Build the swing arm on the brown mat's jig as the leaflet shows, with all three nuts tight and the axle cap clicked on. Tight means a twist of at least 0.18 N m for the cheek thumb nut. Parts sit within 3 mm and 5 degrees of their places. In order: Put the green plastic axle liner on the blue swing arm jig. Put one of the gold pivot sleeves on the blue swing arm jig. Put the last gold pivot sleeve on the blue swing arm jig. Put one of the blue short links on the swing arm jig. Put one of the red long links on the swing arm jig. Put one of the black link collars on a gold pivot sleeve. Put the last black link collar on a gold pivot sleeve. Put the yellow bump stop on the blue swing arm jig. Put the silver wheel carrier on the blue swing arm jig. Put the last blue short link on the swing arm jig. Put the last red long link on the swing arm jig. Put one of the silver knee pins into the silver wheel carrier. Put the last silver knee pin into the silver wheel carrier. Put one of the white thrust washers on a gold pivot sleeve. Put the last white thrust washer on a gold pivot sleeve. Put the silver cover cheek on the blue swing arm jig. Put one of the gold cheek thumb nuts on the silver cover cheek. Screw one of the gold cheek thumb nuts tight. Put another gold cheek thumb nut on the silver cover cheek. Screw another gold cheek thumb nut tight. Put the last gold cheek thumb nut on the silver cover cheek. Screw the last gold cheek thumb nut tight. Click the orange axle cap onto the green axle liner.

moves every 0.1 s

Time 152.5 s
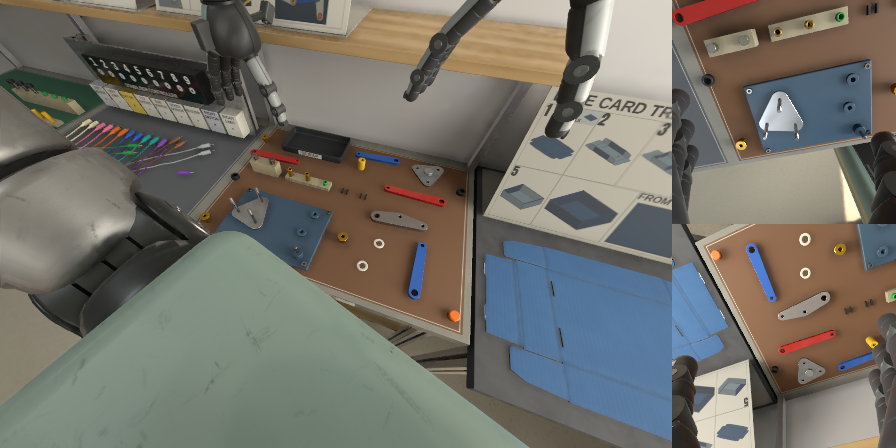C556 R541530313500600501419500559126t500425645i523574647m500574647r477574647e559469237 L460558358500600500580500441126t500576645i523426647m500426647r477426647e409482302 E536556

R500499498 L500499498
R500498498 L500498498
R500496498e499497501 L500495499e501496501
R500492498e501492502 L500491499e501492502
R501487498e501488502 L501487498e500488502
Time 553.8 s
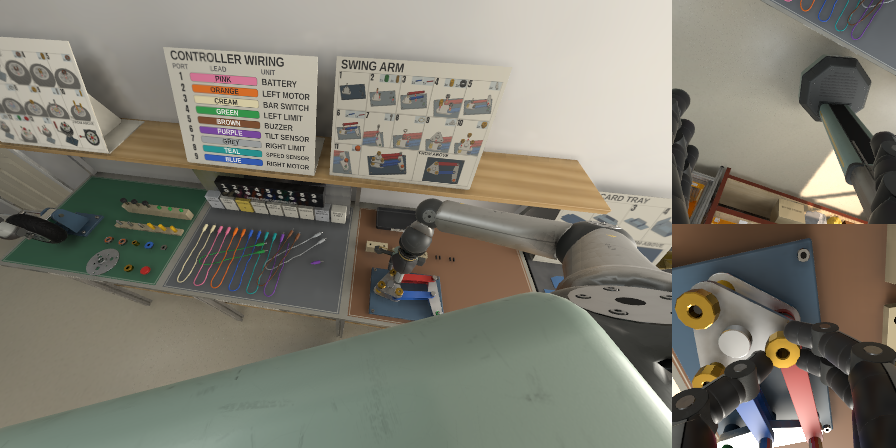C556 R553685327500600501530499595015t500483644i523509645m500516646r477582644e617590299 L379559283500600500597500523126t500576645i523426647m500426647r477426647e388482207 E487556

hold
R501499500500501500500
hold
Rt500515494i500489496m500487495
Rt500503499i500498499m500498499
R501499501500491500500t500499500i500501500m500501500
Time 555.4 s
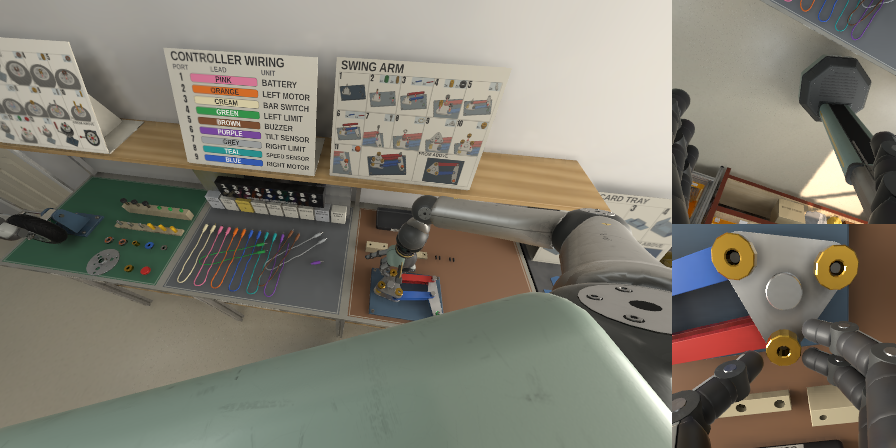C556 R552685330500600500401500512028t500475645i523522647m500521647r477600631e615586304 L379559283500600500597500523126t500576645i523426647m500426647r477426647e388483207 E487556

R496499499500447501500r500502498
R497499498500447501500
R498501497500448500500r500501499
R498501497500456500500
R499500498500476500500e498497505
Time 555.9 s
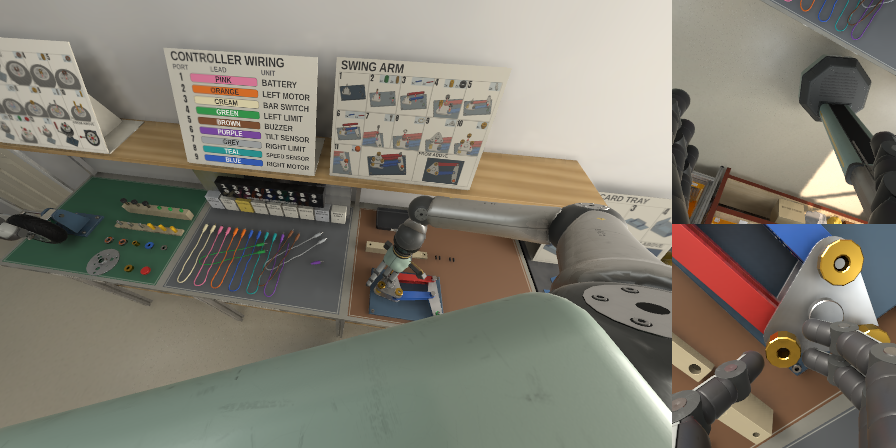C556 R550686329500600500432500426027t500476645i523522647m500521647r477602629e614585306 L379559283500600500597500523126t500576645i523426647m500426647r477426647e388483207 E487556

R500500498500493500500
R500499499
hold
Rt500503500i500497500m500497500
R500500499501500500500t500505500i500495500m500495500
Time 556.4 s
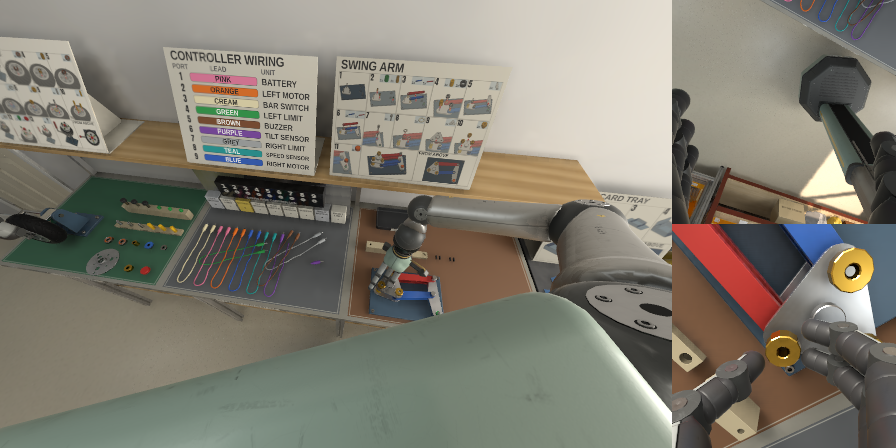C556 R550685329500600500437500422025t500477645i523521647m500520647r477602629e613584307 L379559283500600500597500523126t500576645i523426647m500426647r477426647e388482207 E487556

R500500499501501500500i500495500m500495500
Rt500505500i500495500m500495500
Rt500505500i500495500m500499500
Rt500499500i500495500
R501499499500501500500t500499500i500495500
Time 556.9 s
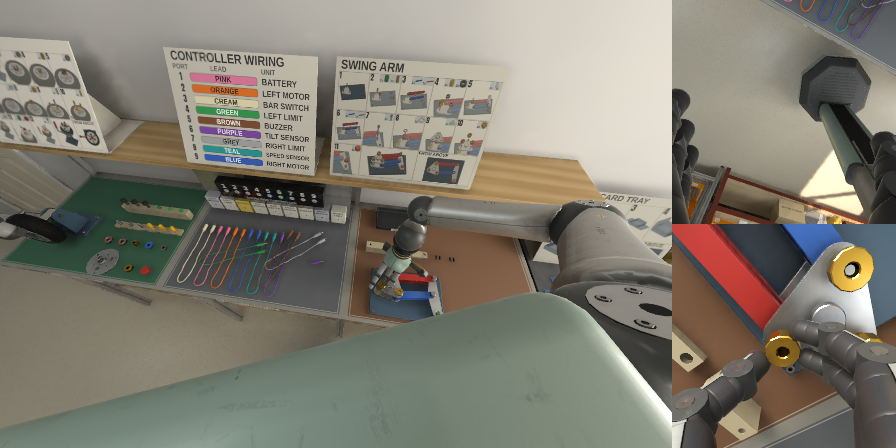C556 R550685329500600501436501423020t500480645i523514647m500518647r477602629e613584306 L379559283500600500597500523126t500576645i523426647m500426647r477426647e388482207 E487556

Ri500494500
R501500500500509500500t500509497i500495498m500493498r500499502
R503500501500529500500t500520492i500488494m500485494r500496504
R504499501501545500500t500528486i500482490m500478490r500494505
R504499501501551500500t500524489i500484492m500481492r500492507
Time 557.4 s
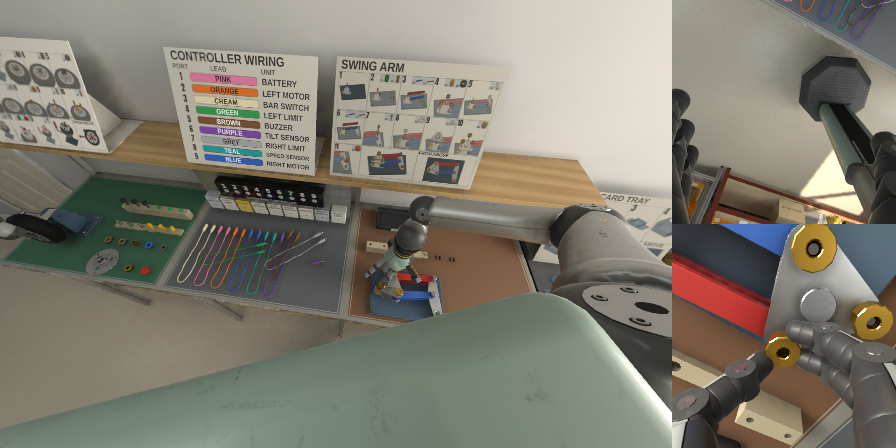C556 R551685329500600501407501462014t500484644i523511646m500516646r477597634e614585305 L379559283500600500597500523126t500576645i523426647m500426647r477426647e388482207 E487556

R504499500500552500500t500525487i500482491m500479490r500492506
R504499499500552500500m500479491r500495504
R504499498500552500500r500496503e502502496
R504499498500553500500r500496502e503501496
R503499497500552500500r500498501e502502496
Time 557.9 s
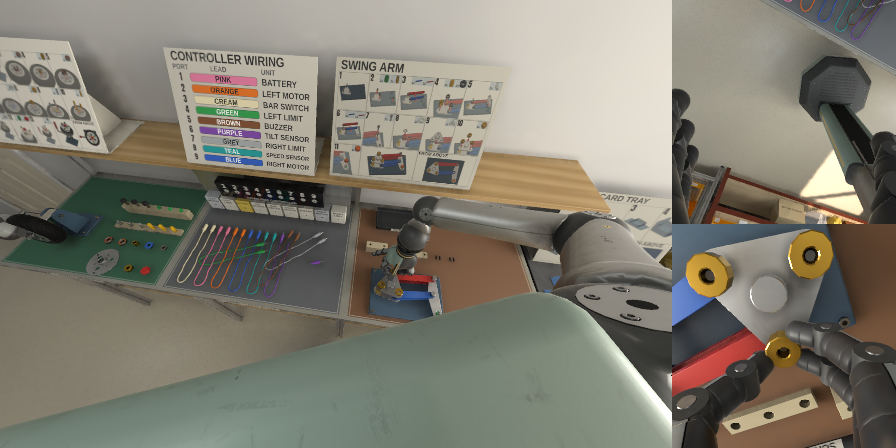C556 R553686329500600501418500557014t500484644i523511646m500516646r477588640e616587302 L379559283500600500597500523126t500576645i523426647m500426647r477426647e388482207 E487556

R503498497500553500500r500498501
R502498497500552500500r500496502
R502499496501553500500
R501499496501552500500r500495503
R500499496500552500500r500495502
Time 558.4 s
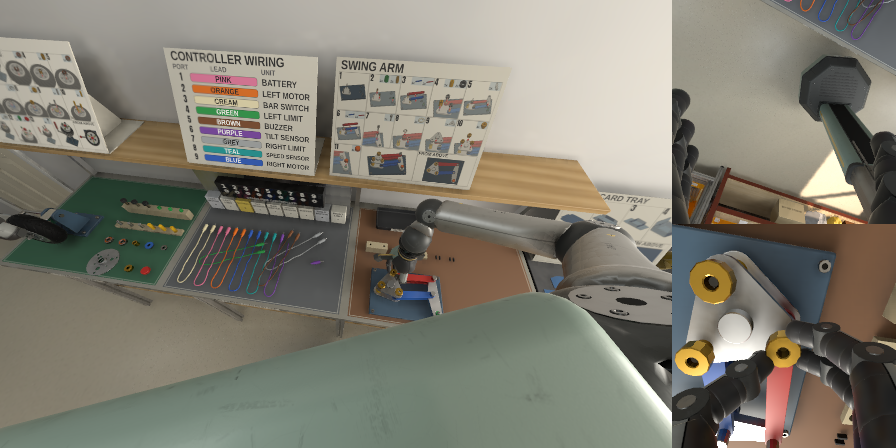C556 R554686328500600501502499600014t500484644i523510646m500516646r477584643e617589299 L379559283500600500597500523126t500576645i523426647m500426647r477426647e388482207 E487556

R500499497500545500500
R500499499500524500500
Rr500497501
hold
hold
Rt500515493i500489495m500487495
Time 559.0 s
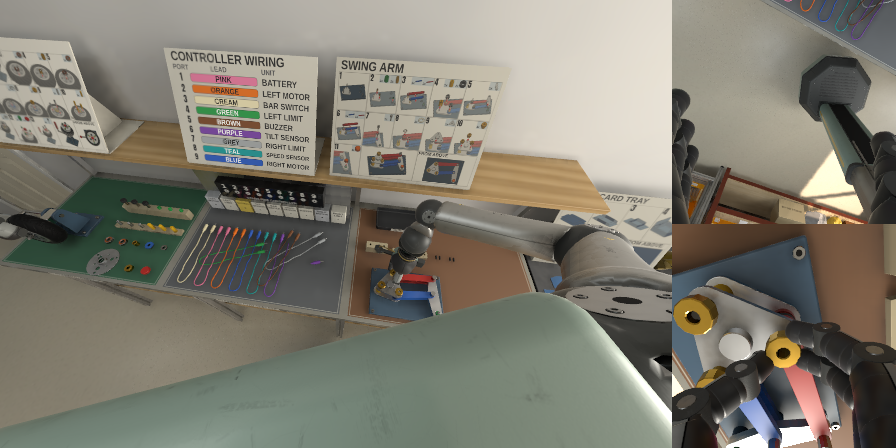C556 R553686327500600501533499594014t500484644i523510646m500516646r477578645e617591298 L379559283500600500597500523126t500576645i523426647m500426647r477426647e388482207 E487556

R500498501500496500500t500503499i500498499m500498499r500501500
R501497502500477500500t500499500i500501500m500501500e501494505
R501497503500457501500
R500498503500449500500i500500499m500501500
R499499503500447500500t500501499i500501500
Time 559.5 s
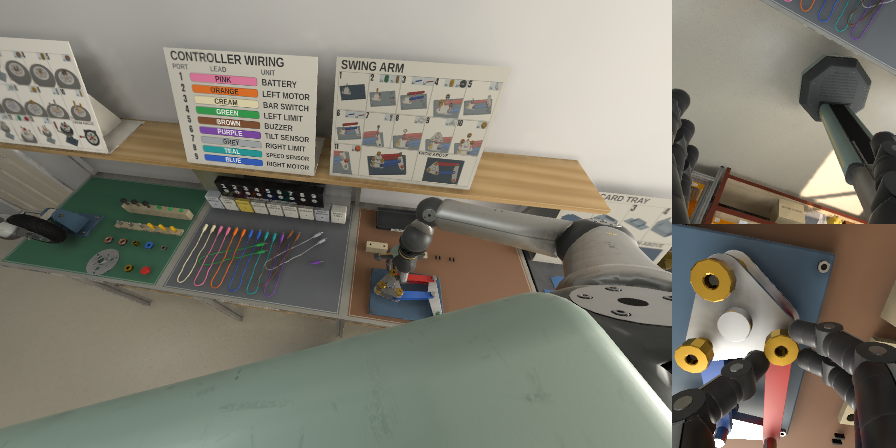C556 R553685328500600501481499598019t500480645i523513646m500517646r477579645e617589300 L379559283500600500597500523126t500576645i523426647m500426647r477426647e388482207 E487556

R498499502499447500500t500498499i500503500m500504500
R498499502500448500500t500496499i500508500m500504500r500511494
R498499501500447500500t500495500i500509500r500514492
R497499500500448500500i500506500r500518489e497494508
R496500500500448500500t500499500r500513491
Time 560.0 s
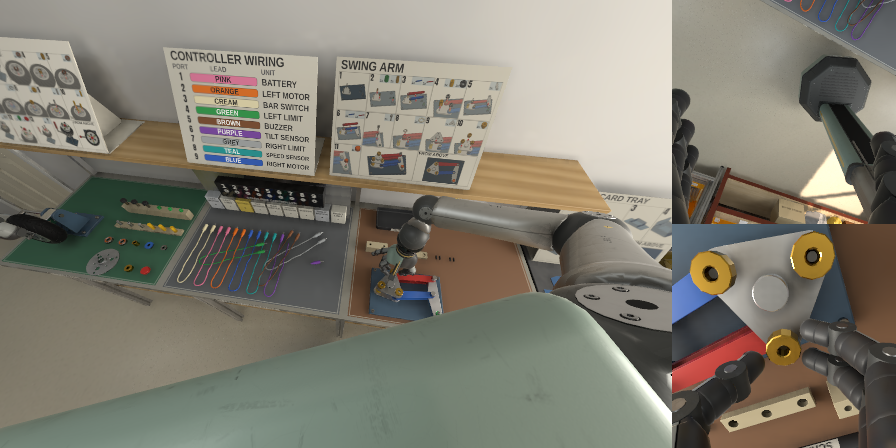C556 R552685330500600501407500537027t500476644i523521646m500521647r477593637e615587303 L379559283500600500597500523126t500576645i523426647m500426647r477426647e388482207 E487556

R497499500500448500500r500509493
R497499498500447500500t500501500r500505496
R497499498500447501500
R497501497500447500500r500502498
R498501497500451500500
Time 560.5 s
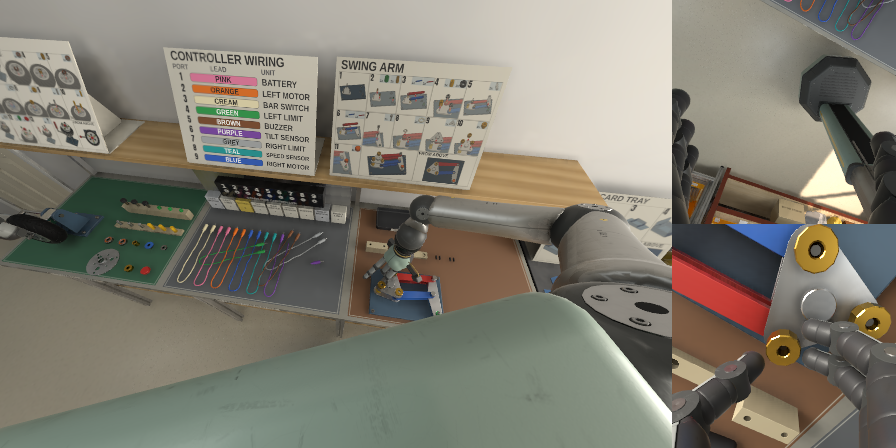C556 R550685329500600501418500442027t500476644i523522646m500521647r477602630e614585305 L379559283500600500597500523126t500576645i523426647m500426647r477426647e388482207 E487556

R499500498500470500500
R500500499500490500500
R500500499500498500500
hold
hold
Ri500499500m500498500
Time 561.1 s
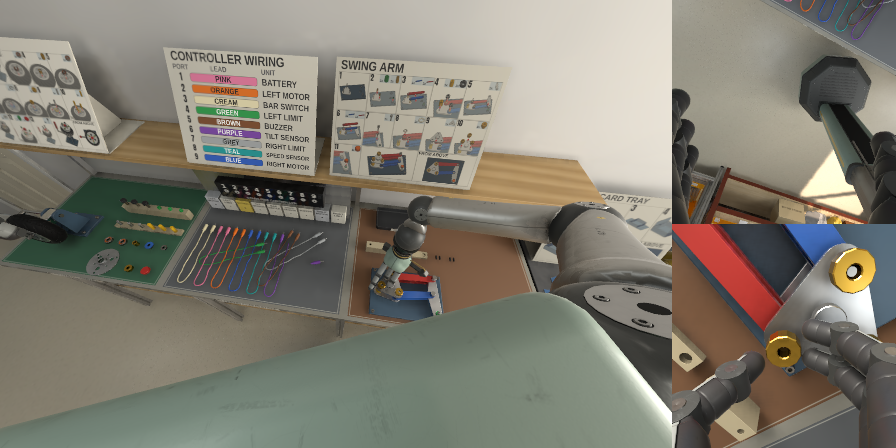C556 R550686329500600500437500422027t500477644i523522646m500521647r477602629e613585306 L379559283500600500597500523126t500576645i523426647m500426647r477426647e388482207 E487556

R500499499501501500500t500503500i500496500m500495500
hold
R501499498500501500500t500503501i500496500m500495500
R501500499t500503501i500496501m500495500
R501500499500501500500t500504501i500496501m500500499
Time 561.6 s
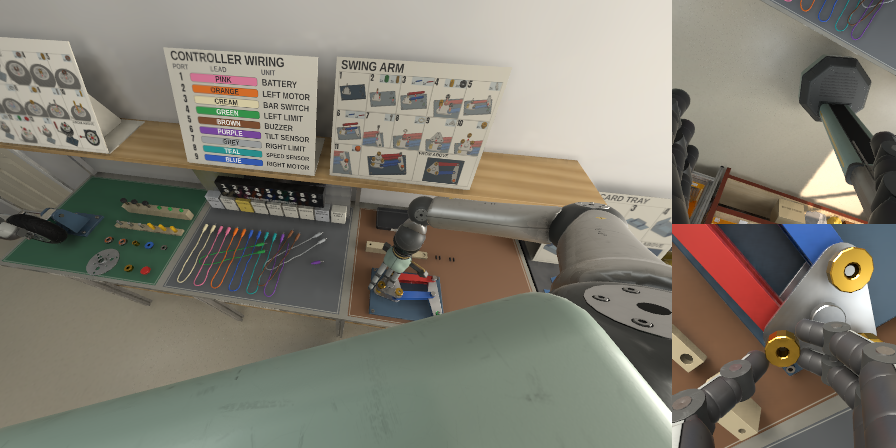C556 R550685329500600501436501423019t500480645i523517647m500517647r477602629e614585306 L379559283500600500597500523126t500576645i523426647m500426647r477426647e388482207 E487556

Rt500505500i500495500m500500499
R501499499500504500500t500500499i500494500
R502500500500522500500t500499499i500494499
R503500501500542500500t500507498i500496498m500496499r500499501e501501499
R504499501500551500500t500518493i500490495m500488496r500495504
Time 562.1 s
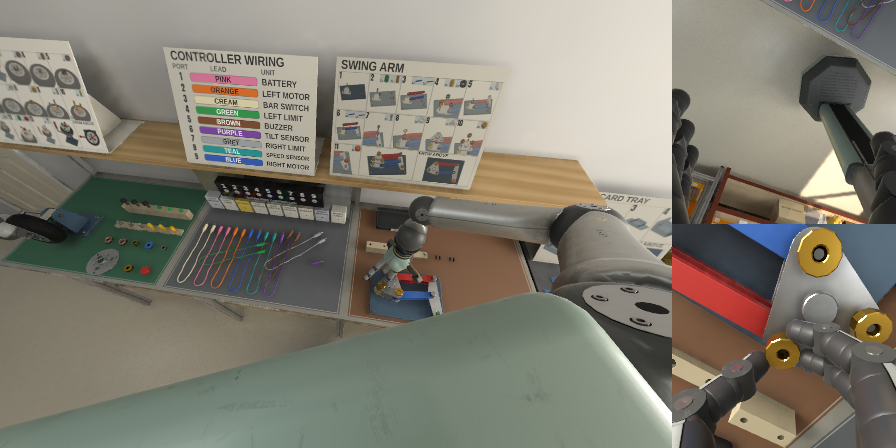C556 R551685329500600501410500457019t500481645i523511646m500518646r477602630e614585305 L379559283500600500597500523126t500576645i523426647m500426647r477426647e388482207 E487556

R504499501500552500500t500527488i500485493m500480492r500494505
R503499500500552500500t500527487i500483492m500478491r500494505
R503499500501552500500m500477490r500494505
R503499499501553500500r500494505
R503499498500553500500r500493505
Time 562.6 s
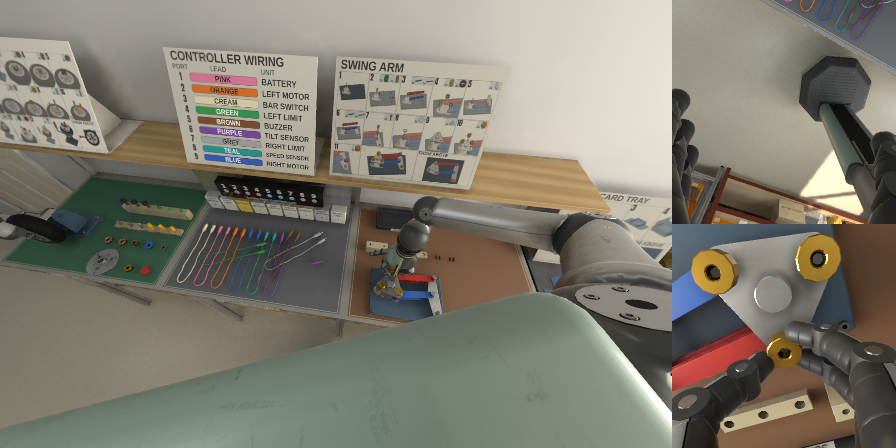C556 R553686329500600501414500552015t500484644i523510646m500517646r477593637e615587302 L379558283500600500597500523126t500576645i523426647m500426647r477426647e388482207 E487556

R503499498500553500500r500494504
R502499498500552500500e502501497
R502499497501552500500r500496502
R501499497501552500500
R501499497500553500500r500496502
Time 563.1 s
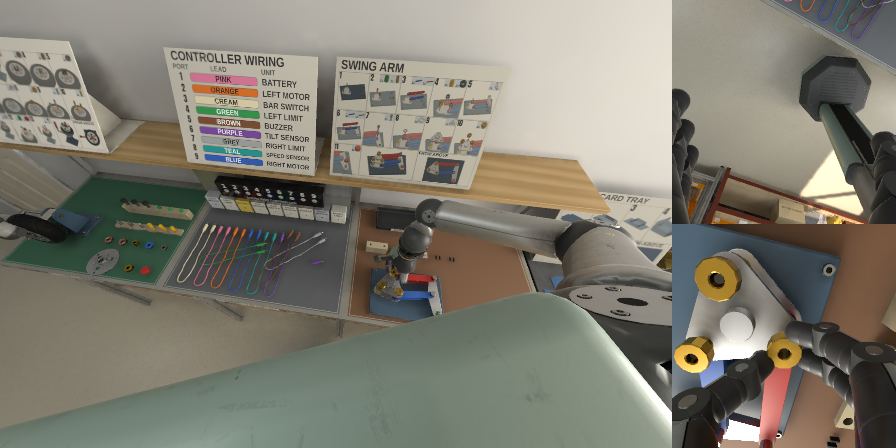C556 R553686328500600501496499600015t500484644i523510646m500517646r477586642e617589299 L379559283500600500597500523126t500576645i523426647m500426647r477426647e388482207 E487556

R501499497500549500500r500495502
R501499499500530500500
R501499500500511500500r500495502
hold
hold
Rt500519491i500488494m500483493
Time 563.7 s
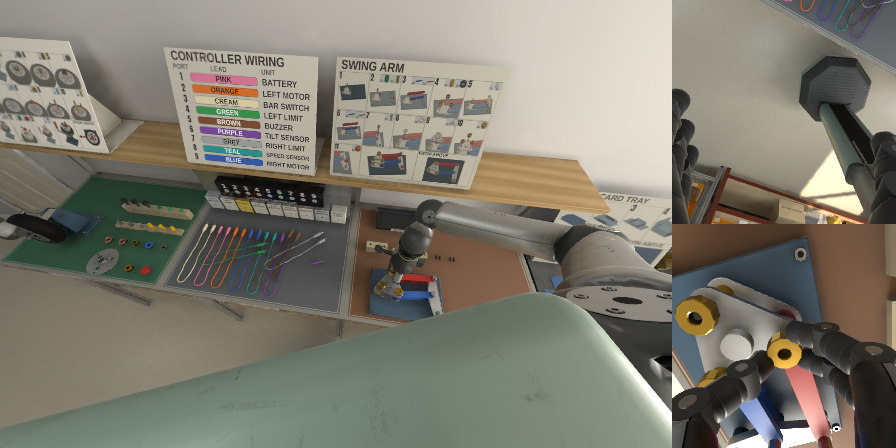C556 R553686327500600501533499595015t500484644i523510646m500517646r477579644e617591298 L379559283500600500597500523126t500576645i523426647m500426647r477426647e388482207 E487556

R501498501500496500500t500507497i500496498m500494498
R502498502500477500500t500499500i500501500m500501500r500501500
R501497503500458500500
R501497504500449500500m500501500e498493508
R500498503500446500500t500501500i500500499m500501500e498493508
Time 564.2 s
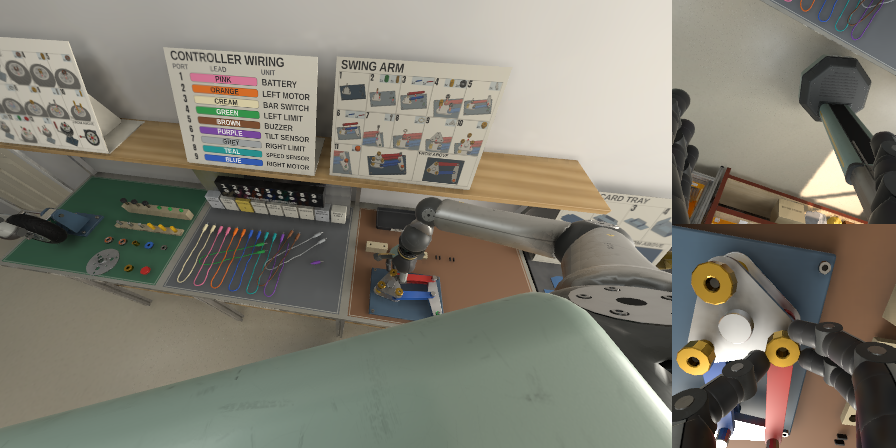C556 R553685328500600500481500598020t500480645i523512646m500518646r477580644e617589300 L379559283500600500597500523126t500576645i523426647m500426647r477426647e388482207 E487556

R499499503500446500500t500499499i500502500m500503500
R498500502500447500500t500496499i500506499m500504500r500507496
R497499501500447501500t500495499i500509500r500514492
R497499500500448501500t500496500m500501500r500515491
R497499500500448500500t500499500i500504501r500513491
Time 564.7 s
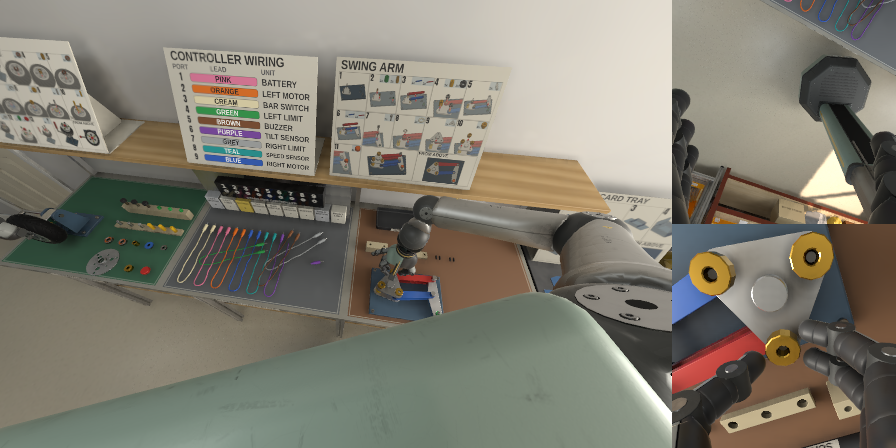C556 R552685330500600501407499537028t500476644i523521646m500522646r477592638e616587302 L379559283500600500597500523126t500576645i523426647m500426647r477426647e388482207 E487556

R497500499500447500500r500509493
R497500499500448500500r500507494e496495508
R497499498500448500500
R496500498500448500500
R497501497500451501500
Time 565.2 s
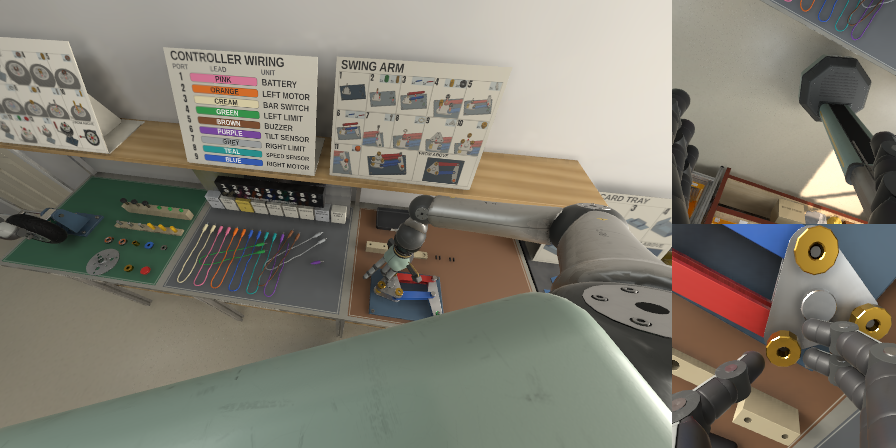C556 R550685329500600500418500442028t500476644i523522647m500522646r477602630e614585306 L379559283500600500597500523126t500576645i523426647m500426647r477426647e388482207 E487556

R499500498500469501500
R500500498500489500500
hold
hold
R501499499501501500500i500498500m500499500
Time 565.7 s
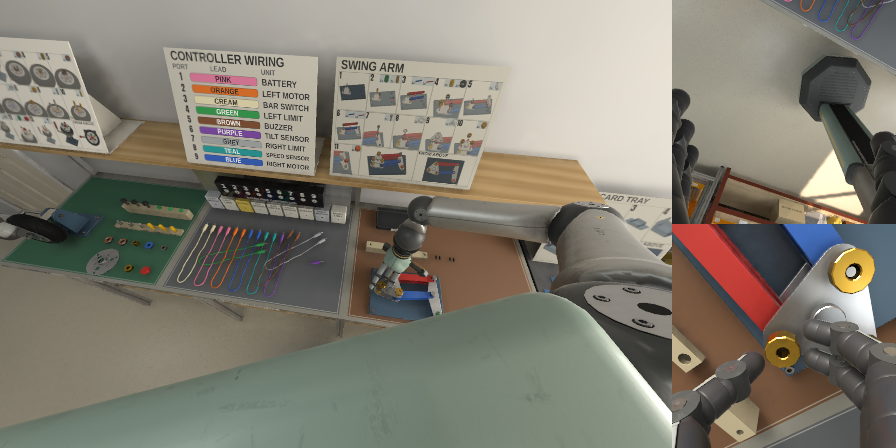C556 R550686329500600500437500422028t500476644i523522647m500522646r477602629e613585306 L379559283500600500597500523126t500576645i523426647m500426647r477426647e388482207 E487556

Rt500504500i500495500m500495500
Ri500495500
R500500499500501500500i500495500m500495500
Rt500504500i500495500m500495500
R500499499500501500500t500501501i500495500m500501500
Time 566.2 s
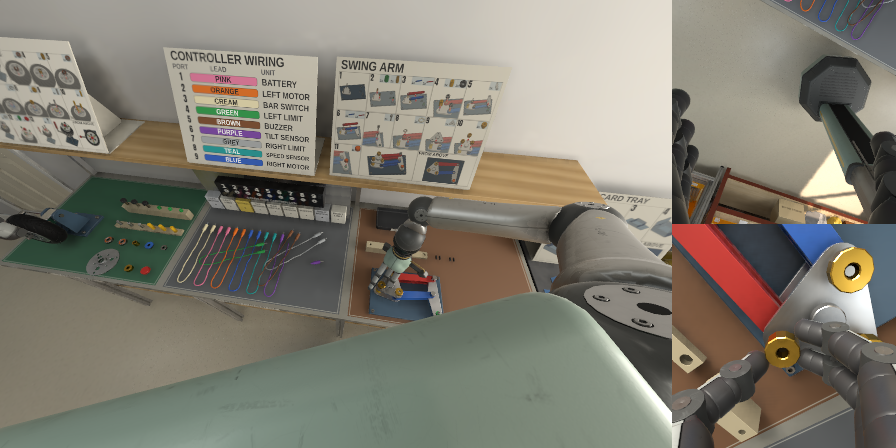C556 R550686329500600501436501423019t500480645i523516647m500517647r477602629e614585306 L379559283500600500597500523126t500576645i523426647m500426647r477426647e388482207 E487556

Rt500499500i500495500m500501500
R501500500500504500500i500495500
R502500500500522500500t500505499i500496499m500496499
R503499501500542500500t500514496i500491496m500489497r500495504
R504499501501551500500t500518493i500488494m500486495r500494505
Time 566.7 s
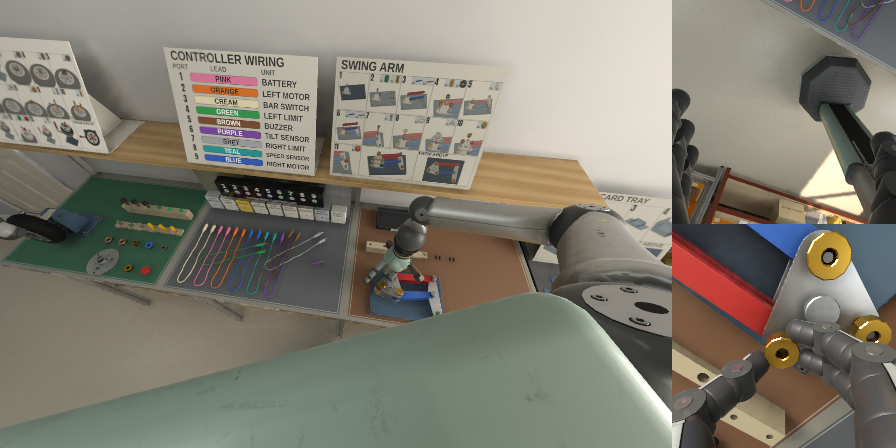C556 R550686329500600501414500449018t500481645i523511647m500517647r477601630e614586305 L379559283500600500597500523126t500576645i523426647m500426647r477426647e388482207 E487556

R504500501501552500500t500519492i500487494m500485494r500494505e502502497
R504499500500552500500t500520490i500486493m500482492r500494505e502501498
R504499499500552500500t500522489i500484492m500480491r500494505
R504499499500553500500t500524488i500482492m500478491r500493505
R504499498500552500500i500483492r500493504
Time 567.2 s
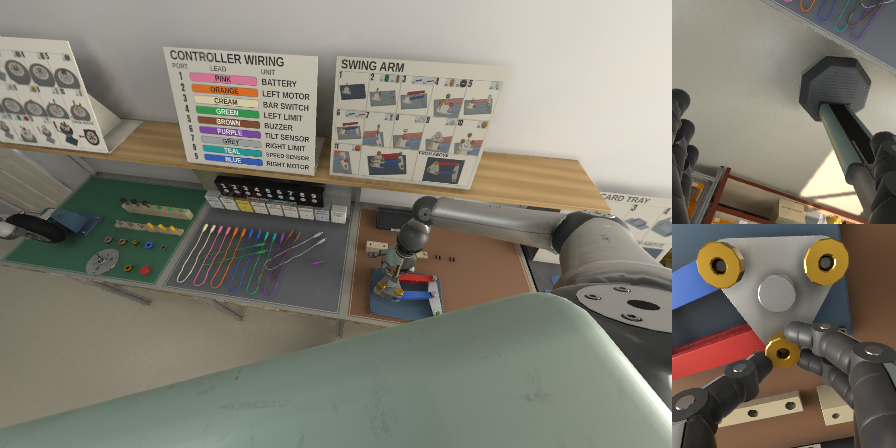C556 R552686329500600501410500543015t500483644i523510646m500516646r477592638e615587302 L379558283500600500597500523126t500576645i523426647m500426647r477426647e388482207 E487556

R503499497500552500500m500479491r500496503
R503499497500553500500r500495503
R502499497500552500500
R502499496500552500500r500498501
R501499496500552500500r500498501e501501497
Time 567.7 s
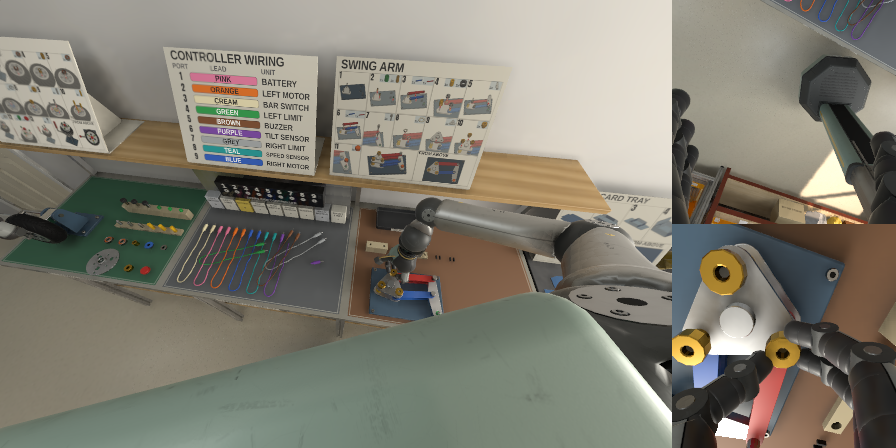C556 R553686328500600501486499599015t500483644i523509646m500516646r477585642e617590299 L379558283500600500597500523126t500576645i523426647m500426647r477426647e388482207 E487556

R501499496500549500500
R501499498500531500500
hold
hold
R501499500r500498501
Rt500519492i500488495m500484494r500499500
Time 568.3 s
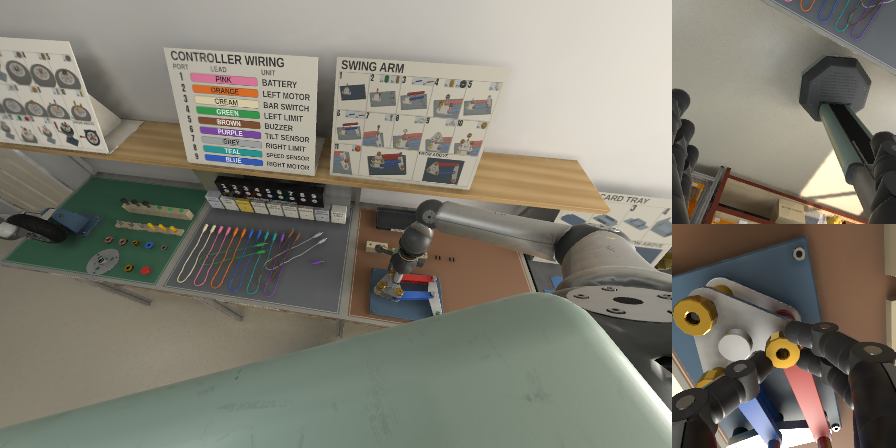C556 R553686327500600501533499594015t500483644i523509646m500516646r477583643e617590298 L379559283500600500597500523126t500576645i523426647m500426647r477426647e388482207 E487556

Rt500506497i500496498m500494498
R501498500500496500500t500499500i500501500m500501500r500501499
R501498501500477500500
R501498502500458500500i500501500m500501500r500501500
R501498503500449500500t500501500
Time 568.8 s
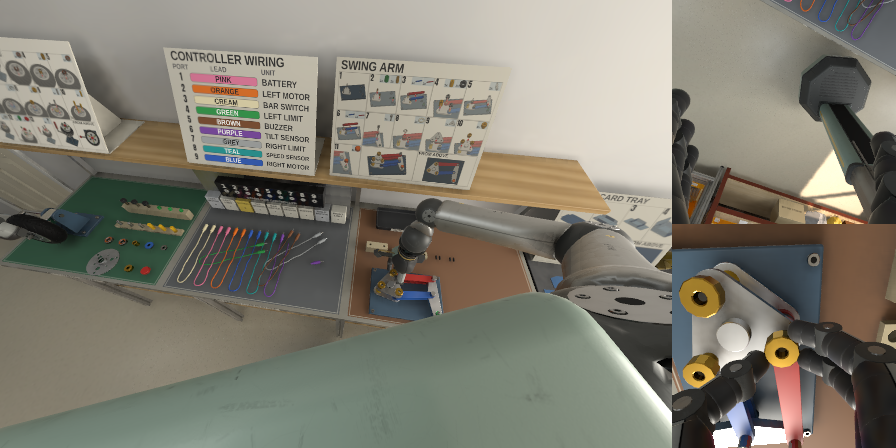C556 R554686328500600501501499600020t500480645i523513646m500517646r477583643e617590299 L379559283500600500597500523126t500576645i523426647m500426647r477426647e388482207 E487556

R499498503500447500500t500498499i500501499m500503500
R498499502500448500500t500497499i500503499
R498499502500447500500t500497499
R497499501500447500500t500498500e497495508
R497499500500447500500t500500501r500501499
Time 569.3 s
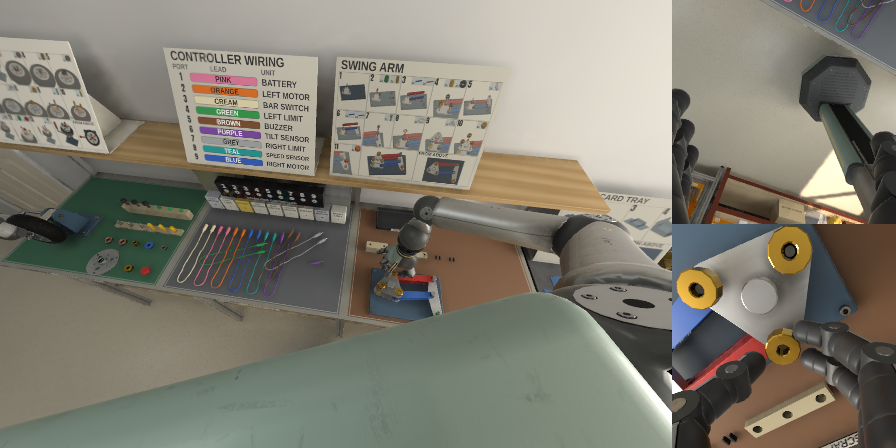C556 R553685330500600501416500555025t500477644i523516646m500520646r477584643e615588302 L379559283500600500597500523126t500576645i523426647m500426647r477426647e388482207 E487556

R497500500500447500500i500504501m500501500r500510494
R497500499500447500500i500505501r500512492
R496499499500448501500t500499500i500505501m500501500r500514490
R496499498499448500500t500499500r500509493
R497500497500448500500r500508493
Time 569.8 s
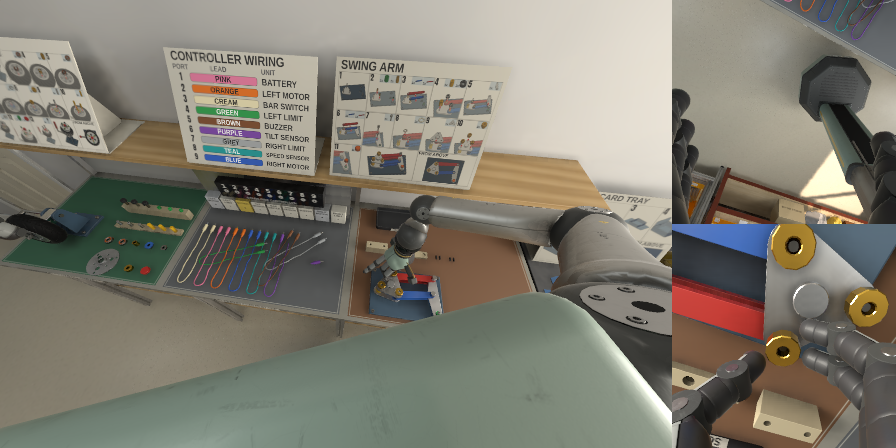C556 R550685330500600500409500459026t500477645i523521647m500521647r477597634e614586305 L379559283500600500597500523126t500576645i523426647m500426647r477426647e388482207 E487556

R498501497500451500500r500504496e498495506
R499501498500470500500r500503497
hold
R500500499500499500500
hold
Rt500501500i500498500m500498500
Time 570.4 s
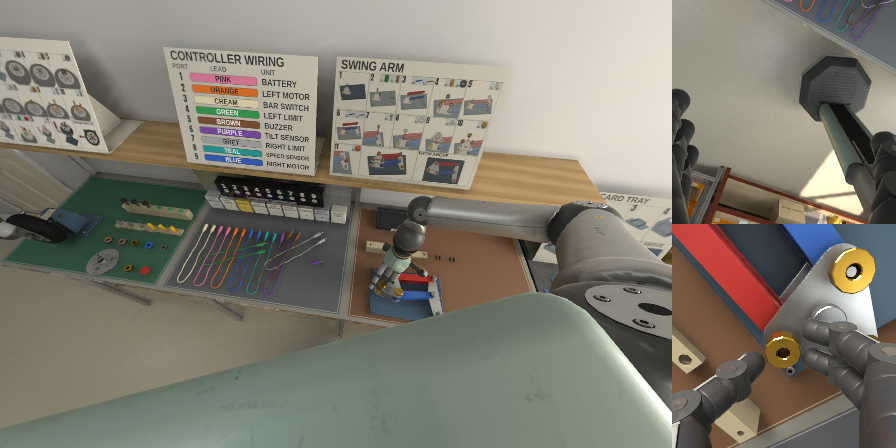C556 R550686329500600500437500422027t500477645i523521647m500521647r477602629e613585306 L379559283500600500597500523126t500576645i523426647m500426647r477426647e388482207 E487556

Rt500505500i500495500m500495500
R500499499501500501500i500495500
Rt500505500i500495500m500495500
R501499499500501500500t500502500i500495500m500495500
Rt500499500i500495500m500500499
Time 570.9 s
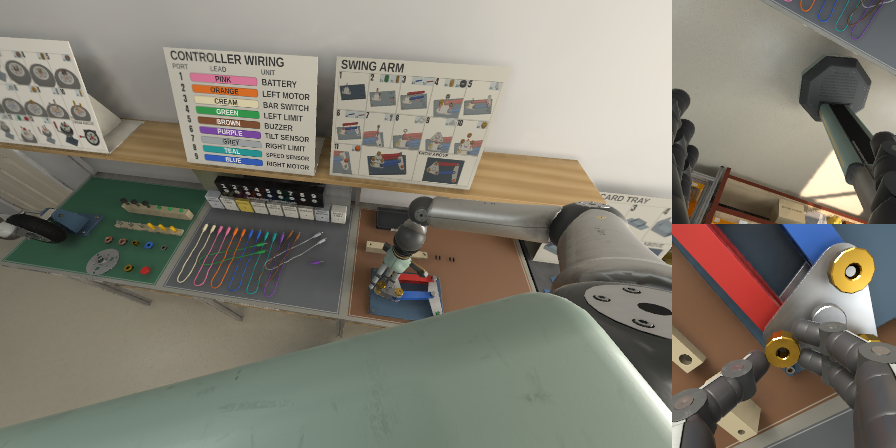C556 R550686329500600501436500423019t500480645i523514647m500517647r477602629e614585306 L379559283500600500597500523126t500576645i523426647m500426647r477426647e388482207 E487556

R501499499500501500500i500495500
Ri500495500
R501499500501504500500t500506498i500496498m500495499r500500501
R502499501501523500500t500516494i500489495m500487496r500495504
R503500502500542500500t500517493i500488494m500486495r500494505
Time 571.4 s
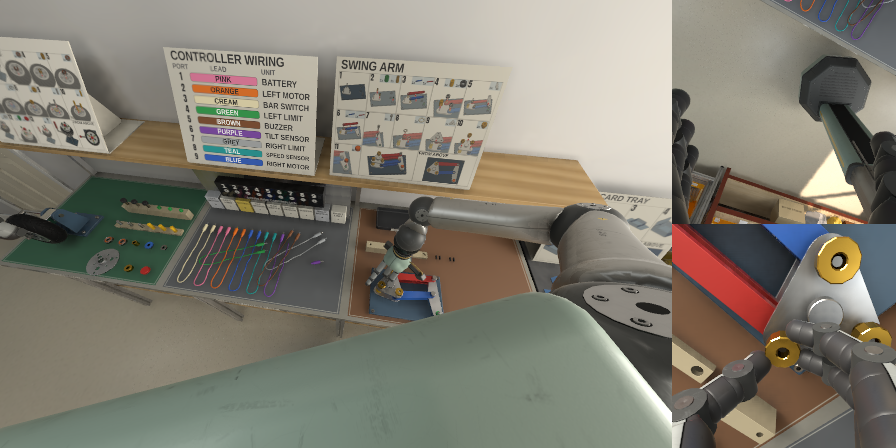C556 R550686329500600501420501440017t500482644i523510646m500517646r477599632e614585306 L379559283500600500597500523126t500576645i523426647m500426647r477426647e388482207 E487556

R504500501500551500500t500517493i500488494m500485495r500491507
R504499501500552500500t500518492i500486493m500483493r500494504
R504499500500552500500t500520491i500485493m500481493r500497502
R504499499500552500500t500523489i500483492m500479492
R504499498500552500500t500524488i500482491m500479491r500502499e502501497
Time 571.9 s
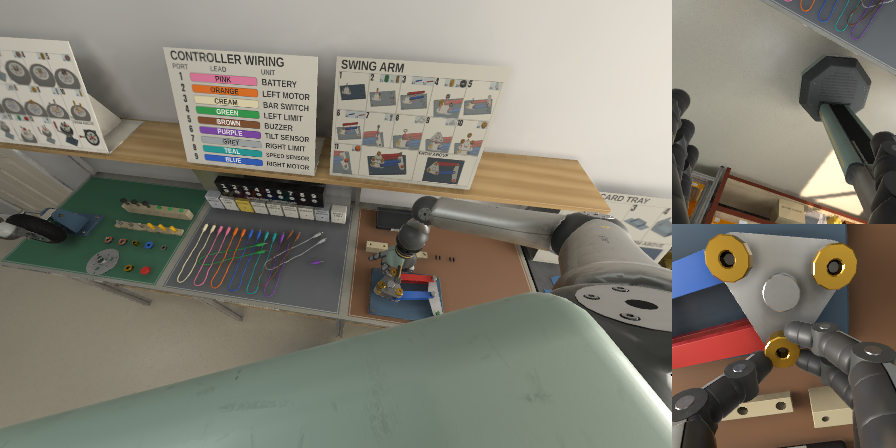C556 R552686330500600501406500534015t500483644i523510646m500516646r477587641e615588302 L379559283500600500597500523126t500576645i523426647m500426647r477426647e388482207 E487556

R504499498500552500500
R503499497500552500500
R503499497500553500500
R502499496500553500500
R502499496500553500500
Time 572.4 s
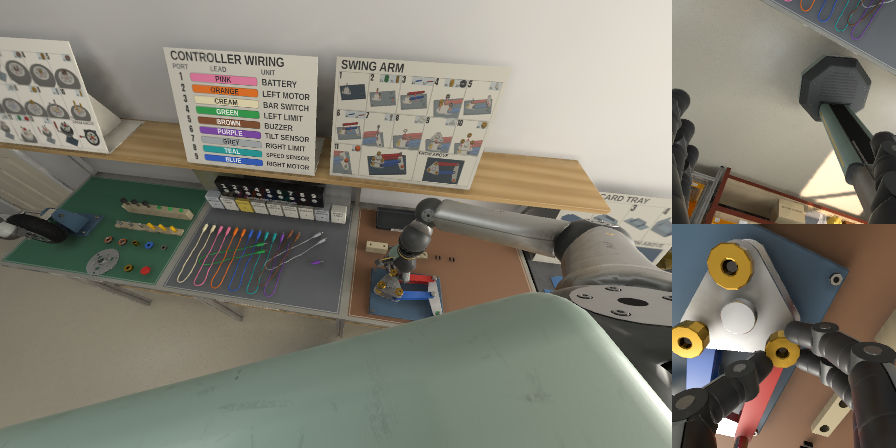C556 R553686328500600501476499597015t500483644i523509646m500515646r477589640e616589300 L379559283500600500597500523126t500576645i523426647m500426647r477426647e388482207 E487556

R501499496500552500500
R500499496500549500500e500502498
R500499498500531500500
R500499499500511500500
Ri500483492r500499500
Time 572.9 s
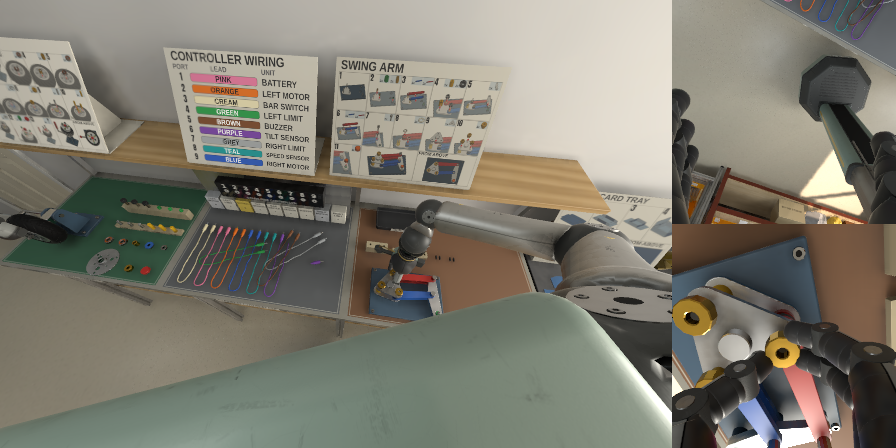C556 R553686327500600501533499594015t500483644i523509646m500515646r477589640e617591298 L379559283500600500597500523126t500576645i523426647m500426647r477426647e388482207 E487556

hold
Rt500518492i500487494m500484493
Rt500506498i500496498m500494498r500501500
R501499500500496500500t500499500i500501500m500501500r500501500
R501498501500478500500
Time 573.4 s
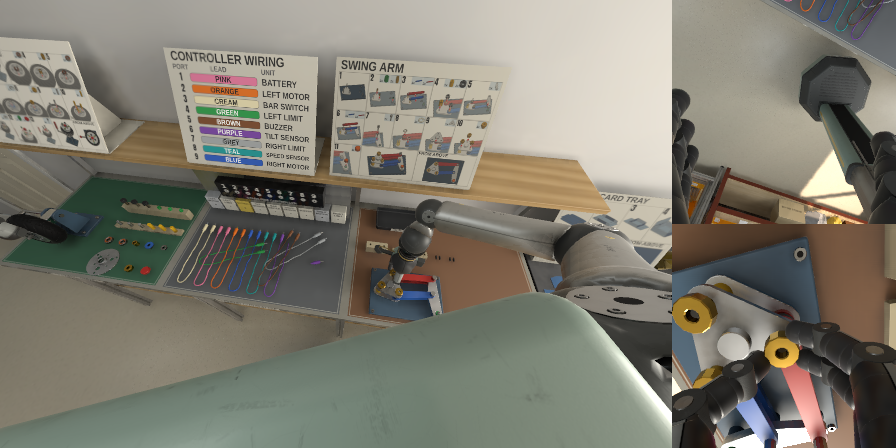C556 R553686327500600501526499597018t500481645i523511646m500517646r477589640e617591298 L379559283500600500597500523126t500576645i523426647m500426647r477426647e388482207 E487556

R501497502500458500500i500501500m500501500
R500498503500449500500t500500499
R499499503500448500500t500499499i500501499m500503499
R499499502499447500500t500497499i500503499m500503500
R498499501499447500500
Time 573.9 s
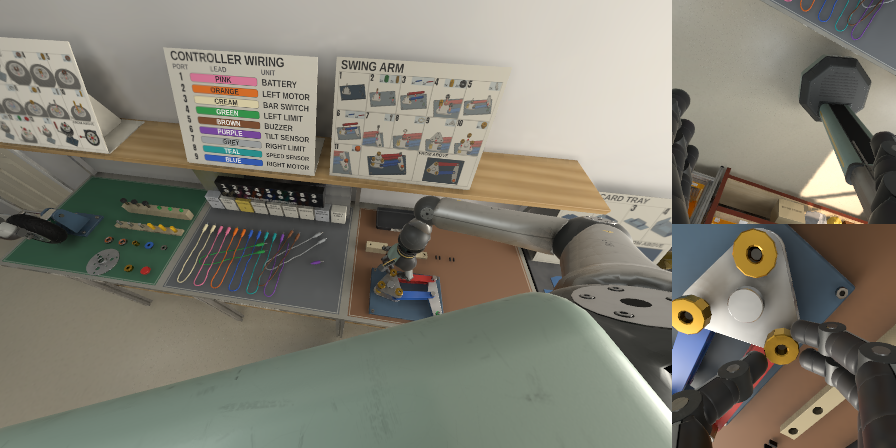C556 R553685329500600500436500577023t500478644i523515646m500519646r477589640e616589301 L379559283500600500597500523126t500576645i523426647m500426647r477426647e388482207 E487556

R497500501500447501500t500498500
R497500501500447501500t500500501i500501500m500501500r500502499e498494507
R497499500500448500500i500505501m500501500r500506495
R497499500500448500500t500500501i500505501m500501500r500505496
R497499499500447500500i500505501r500510492
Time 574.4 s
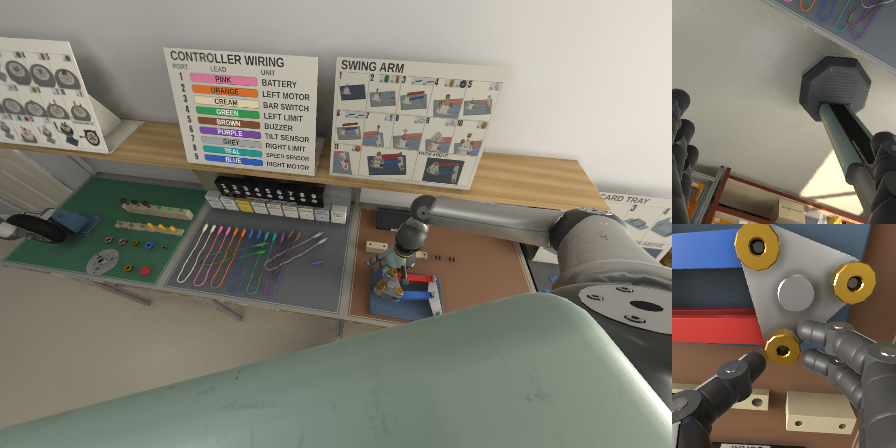C556 R551685330500600500401500489026t500477645i523519646m500521646r477590639e614587304 L379559283500600500597500523126t500576645i523426647m500426647r477426647e388482207 E487556

R497499498500447500500m500501500r500511492
R497500497500447501500r500509493
R497501496500451501500r500504497
R498501498500470500500r500504496
R500500499501489500500
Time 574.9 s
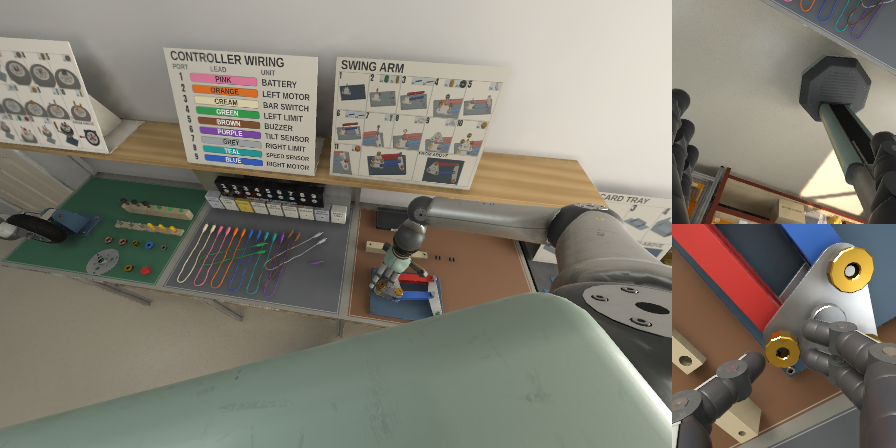C556 R550686329500600500437500422027t500477645i523521647m500521646r477599632e613586306 L379559283500600500597500523126t500576645i523426647m500426647r477426647e388482207 E487556

Rr500503497
R500499499500500500500r500502498
R500499499
Rt500502500i500498500m500499500r500504496
Rt500505500i500495500m500496500
R500499499500501500500
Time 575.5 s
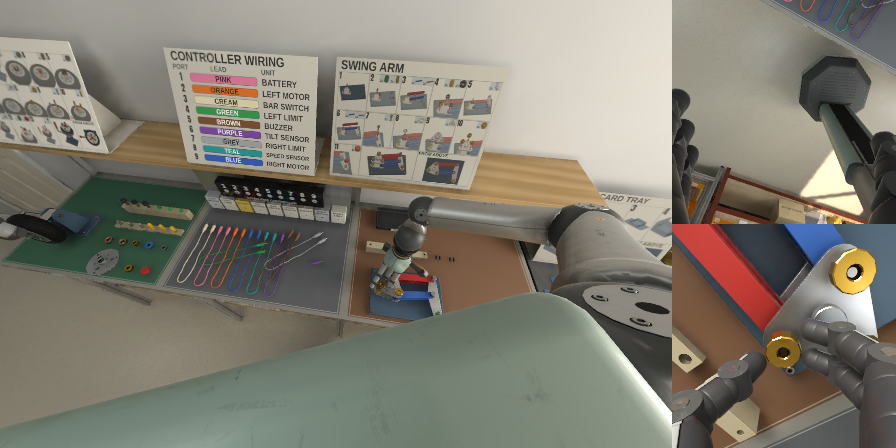C556 R550686329500600501437500422024t500479645i523520647m500520646r477598633e614586306 L379559283500600500597500523126t500576645i523426647m500426647r477426647e388482207 E487556

Rt500505500i500495500m500496500
Rt500501500i500495500m500496500
R500500499501501500500i500495500m500501500
Rt500499500i500495500m500501500
R500500499500501500500i500498500
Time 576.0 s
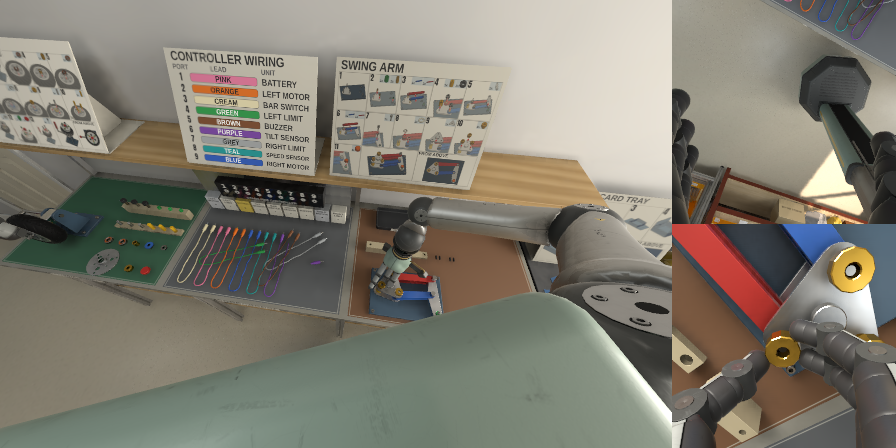C556 R550686329500600501436501423021t500480645i523513647m500519647r477598633e614586305 L379559283500600500597500523126t500576645i523426647m500426647r477426647e388482207 E487556

R501499499500504500500t500511496i500493497m500492498r500503497
R502499501500522500500t500520492i500488494m500485495r500499500
R503500502500542500500t500514495i500492496m500490497r500496503e500501499
R503499501500551500500t500514494i500491496m500489496r500496503
R504499500500552500500t500516493i500489495m500487495r500497502
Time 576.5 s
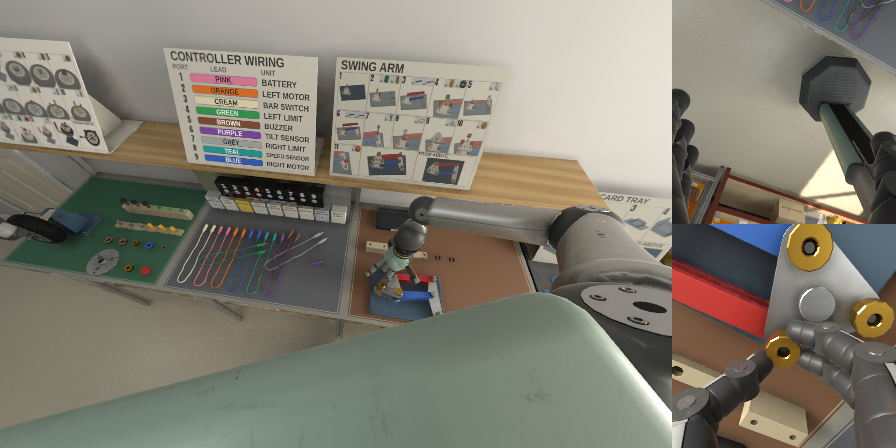C556 R551686330500600501406500466016t500483644i523511646m500517646r477591638e614586305 L379559283500600500597500523126t500576645i523426647m500426647r477426647e388483207 E487556

R504499499500552500500t500519491i500486494m500485494r500499501
R504499499500553500500t500521490i500484493m500483493
R503499498500553500500t500523488i500483492m500481492r500501499
R503499498501552500500t500524488i500482492m500480492
R503499497501553500500e502502497
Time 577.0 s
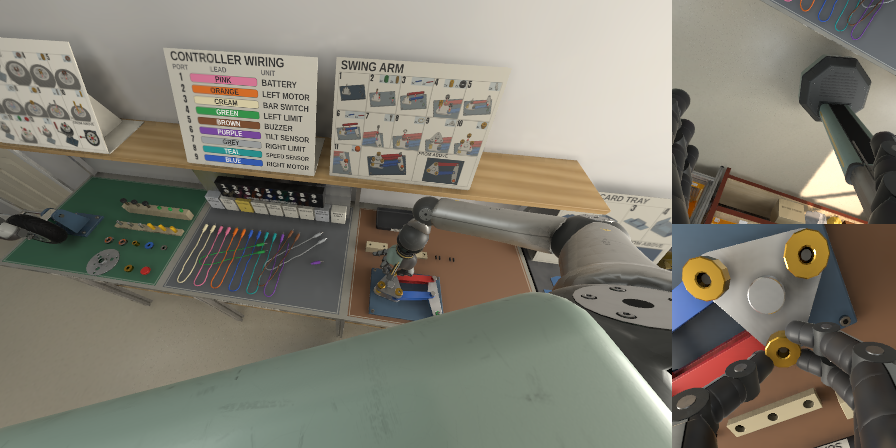C556 R553686329500600501419499559014t500484644i523510646m500516646r477587641e615589301 L379559283500600500597500523126t500576645i523426647m500426647r477426647e388483207 E487556

R502499497500553500500r500502499
R502499497500553500500
R501499496500553500500
R500499496500552500500
R500499497500549500500
